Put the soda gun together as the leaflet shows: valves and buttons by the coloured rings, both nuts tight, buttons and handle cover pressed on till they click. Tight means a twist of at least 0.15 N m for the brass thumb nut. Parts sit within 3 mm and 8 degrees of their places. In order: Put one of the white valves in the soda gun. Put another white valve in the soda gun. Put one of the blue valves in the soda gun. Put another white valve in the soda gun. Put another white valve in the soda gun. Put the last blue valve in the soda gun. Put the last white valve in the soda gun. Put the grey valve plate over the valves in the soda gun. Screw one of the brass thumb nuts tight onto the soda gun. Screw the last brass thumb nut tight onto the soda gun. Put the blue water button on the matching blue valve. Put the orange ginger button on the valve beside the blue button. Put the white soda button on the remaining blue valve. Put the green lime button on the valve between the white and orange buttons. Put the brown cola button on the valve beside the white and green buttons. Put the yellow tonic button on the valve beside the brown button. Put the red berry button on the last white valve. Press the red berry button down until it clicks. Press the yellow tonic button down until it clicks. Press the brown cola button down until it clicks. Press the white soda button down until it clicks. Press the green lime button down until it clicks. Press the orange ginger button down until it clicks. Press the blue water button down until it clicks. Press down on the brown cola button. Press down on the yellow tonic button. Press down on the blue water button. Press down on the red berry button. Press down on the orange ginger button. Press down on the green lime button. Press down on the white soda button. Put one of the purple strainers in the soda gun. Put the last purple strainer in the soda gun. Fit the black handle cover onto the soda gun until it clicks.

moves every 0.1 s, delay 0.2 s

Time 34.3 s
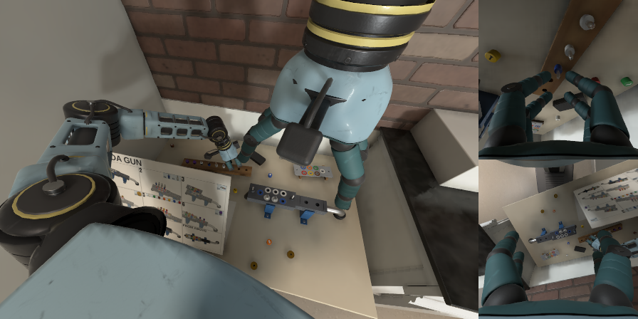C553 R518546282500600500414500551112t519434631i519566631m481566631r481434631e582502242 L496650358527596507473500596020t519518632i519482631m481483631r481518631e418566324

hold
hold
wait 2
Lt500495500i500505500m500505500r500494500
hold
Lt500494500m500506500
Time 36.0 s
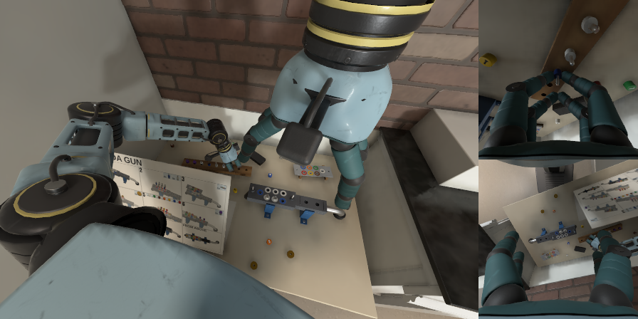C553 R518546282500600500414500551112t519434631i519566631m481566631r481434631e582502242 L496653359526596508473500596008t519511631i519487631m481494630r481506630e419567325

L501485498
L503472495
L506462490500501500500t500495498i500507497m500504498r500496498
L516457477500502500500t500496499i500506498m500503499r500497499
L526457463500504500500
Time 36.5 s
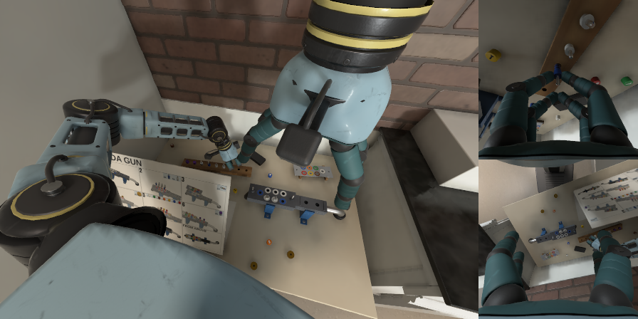C553 R518547282500600500414500551112t519434631i519566631m481566631r481434631e582502242 L496648358527596508472500596008t519511631i519487631m481494630r481506630e418565324

L536461450500505500500i500508498
L543465441500507501500t500495498i500509497m500505498r500495498
L545470438499507501500t500494498i500510497e525497514
L545472438499507500500i500510496m500506497r500494497e533496516
L540476444499506500500e534496515
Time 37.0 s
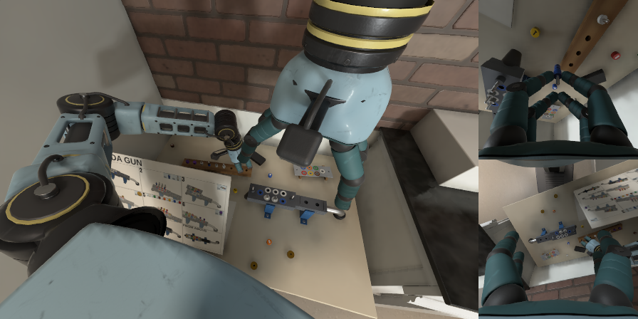C553 R518546282500600500414500551112t519434631i519566631m481566631r481434631e583502242 L508633342527596507478499598008t519511631i519487631m481494631r481506631e419562325

L534480451e532500512
L527484461500503500500m500506497r500494497e528500510
L520488470i500509497m500505498r500495498
L513492481t500496499i500507498m500503499r500497499
hold
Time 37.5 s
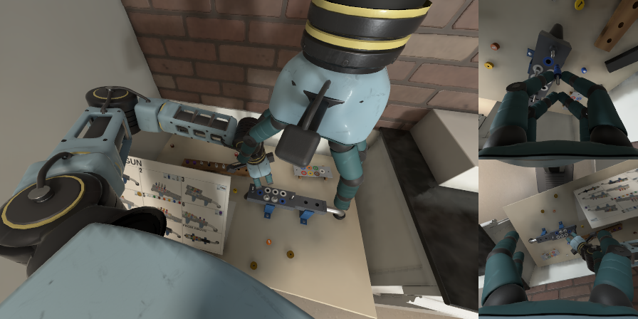C553 R518547282500600500414500551112t519434631i519566631m481566631r481434631e582502242 L521625323527596505484500599008t519511632i519487631m481494630r481506630e431561331

Lt500496498i500507497
hold
hold
hold
L500508499501500500500
L500516499502500500500
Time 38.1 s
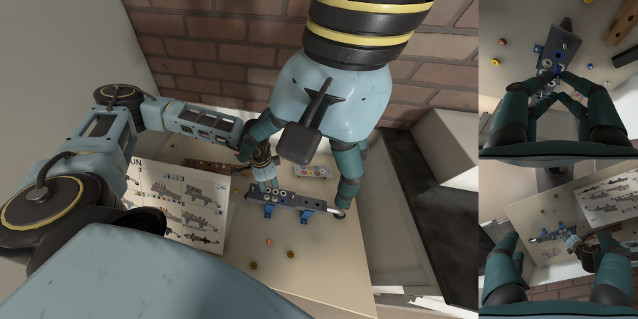C553 R518546282500600500414500551112t519434631i519566631m481566631r481434631e582502242 L524623320527596504485500599008t519511631i519487631m481493630r481506631e435561332

L500523498
L500525498502500500500
L500524498
L499521498
L500517499501500500500
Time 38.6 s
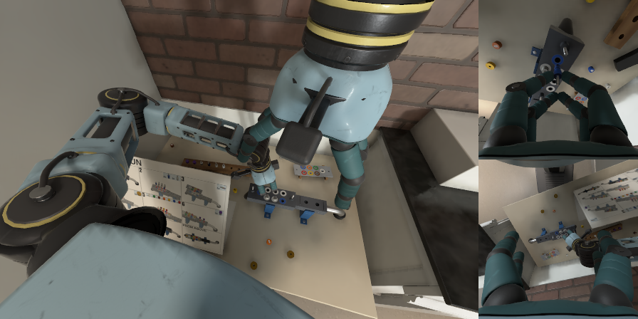C553 R518546282500600500414500551112t519434631i519566631m481566631r481434631e582502242 L524629320527596506485498599008t519511631i519487631m481493630r481506631e435563331

L500513499
L500508499
hold
hold
hold
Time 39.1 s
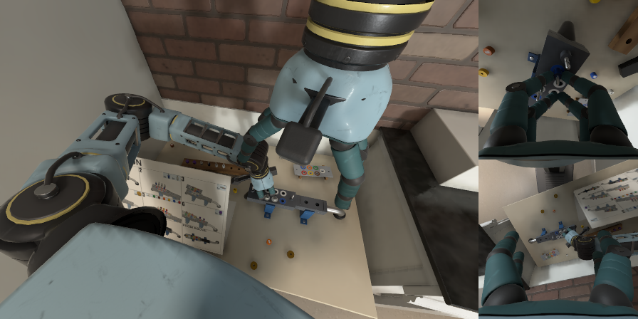C553 R518546282500600500414500551112t519434631i519566631m481566631r481434631e582502242 L524636320527596507485497599008t519511631i519487631m481493630r481506631e436566331

Lt500498499i500503499m500502499r500498499
Lt500499500i500499500m500499500r500499500
Lt500502500i500498500m500498500r500502500
Lt500504500i500495500m500496500r500505500
Lt500507499i500492500m500491500r500510500
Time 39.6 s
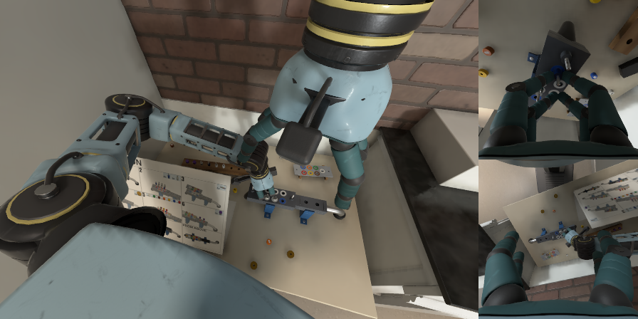C553 R518546282500600500414500551112t519434631i519566631m481566631r481434631e582502242 L524636320527596507485497599009t519512631i519487631m481493631r481507631e436566331

Li500492500
Lt500502500i500492501
Li500494501m500497500r500503500
Li500495501
hold
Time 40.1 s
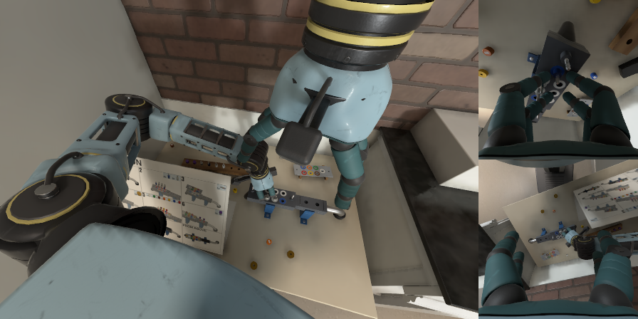C553 R518546282500600500414500551112t519434631i519566631m481566631r481434631e582502242 L524636320527596507485497599022t519519631i519481630m481484631r481516631e436566331

L500499498
hold
L500495498
L501487499i500499501
L499478501500501500500i500502500
L495469504500503501500i500506500
L486471513500507501500
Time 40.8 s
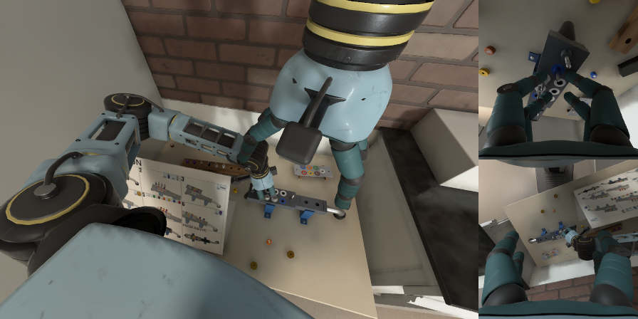C553 R518546282500600500414500551112t519434631i519566631m481566631r481434631e582502242 L524635320527596507485497599025t519518631i519476631m481483631r481517631e436566331

L475481525500512500500e471482493
L465496536499518500500e462487488
L457509543499522500500
L453517546499526500500
L451522547499528500500
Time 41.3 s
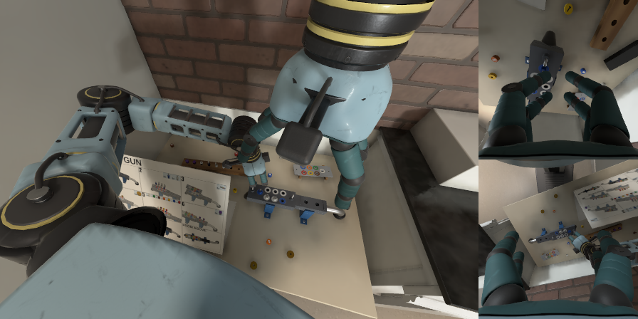C553 R518546282500600500414500551112t519434631i519566631m481566631r481434631e582502242 L518626326527596504496497600020t519518631i519482631m481483631r481517631e428560330

L453522546499528500500
L455521544500526500500
L460519539500522500500
L465517534500518500500
L470514528500514500500
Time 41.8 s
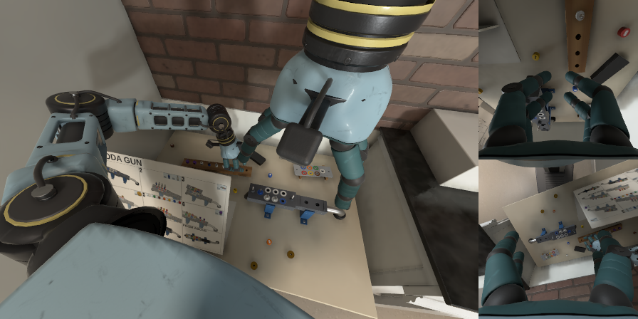C553 R518546282500600500414500551112t519434631i519566631m481566631r481434631e582502242 L500634344526596492530500595019t519518631i519482631m481483631r481517631e416560324

L477511522500510500500
L484507515
hold
L496501503
hold
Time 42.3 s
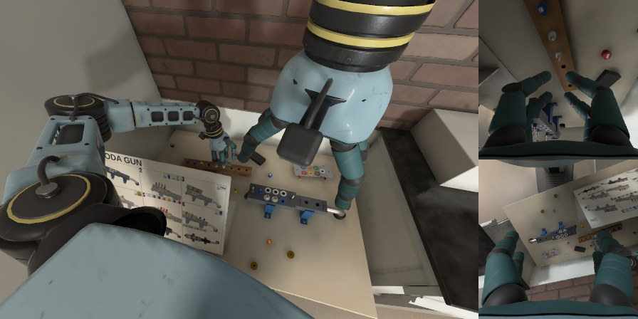C553 R518546282500600500414500551112t519434631i519566631m481566631r481434631e583502242 L488640356525596486548500588019t519518631i519482631m481483631r481517631e415561323

hold
hold
L500508498
L500516498
L500523498501501501500
L500525498
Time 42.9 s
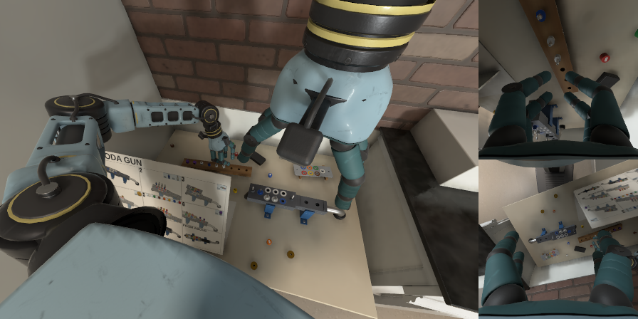C553 R518546282500600500414500551112t519434631i519566631m481566631r481434631e582502242 L487641357524596486548500588019t519518631i519482631m481483631r481517631e415562323

L500524498
L500521498e507505503
L500516498e505503502
L500511499e505502502
L501507498
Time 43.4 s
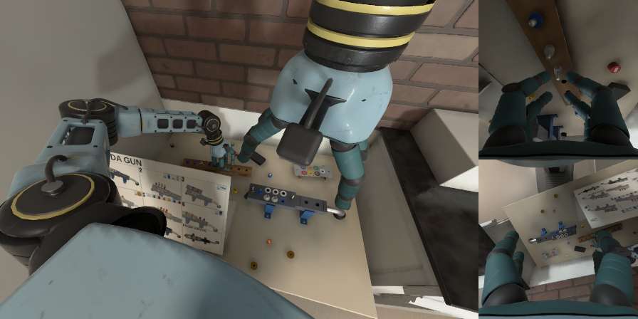C553 R518546282500600500414500551112t519434631i519566631m481566631r481434631e582502242 L487650356524596486549500587019t519518631i519482631m481483631r481517631e417565324

hold
hold
hold
hold
Lt500495500i500505500m500504500r500496500
hold
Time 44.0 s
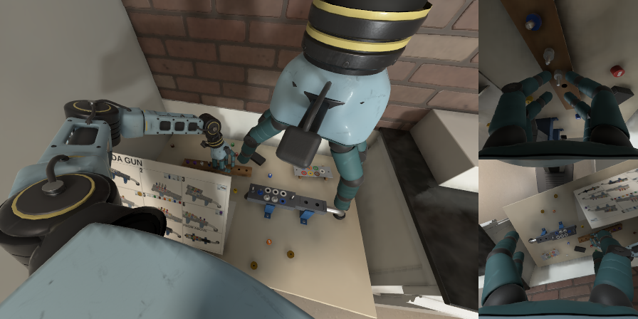C553 R518547282500600500414500551112t519434631i519566631m481566631r481434631e583502242 L487653357523596487549500587019t519518631i519482631m481483631r481517631e419566324

Lt500495500m500504500r500496500
L500501499t500495500i500505500m500504500r500496500
Lt500495500i500505500m500504500r500496500
Lt500497500i500503500m500504500r500496500
Lt500500499i500501499m500504500r500496500
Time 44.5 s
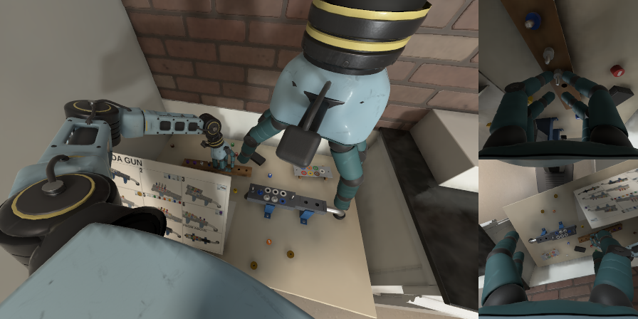C553 R518547282500600500414500551112t519434631i519566631m481566631r481434631e582502242 L487653357523596487549500587010t518512631i519486631m481488631r481512631e419566325

Lm500504500r500496500
Lm500504500r500496500
hold
Lt500496499i500506498m500504498r500496498
Lt500494498i500509497m500507496r500493496
hold
